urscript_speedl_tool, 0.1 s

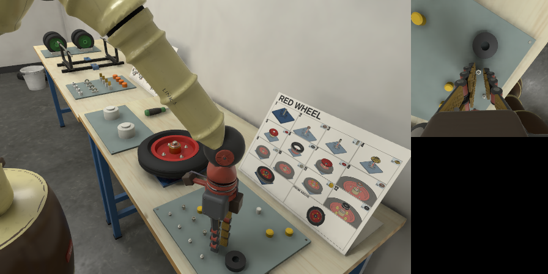R 44 580 466, 0 100 0, -43 0 -90, 16. Base. Camera 612, 1 52 86, 100 -3 0

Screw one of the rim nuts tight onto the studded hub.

speedl(in_tool([-0.001, -0.001, 0.013, 0.00, 0.00, 0.00]), a=5)
rq_move(225)
set_base([0.000, 0.000, 0.00])
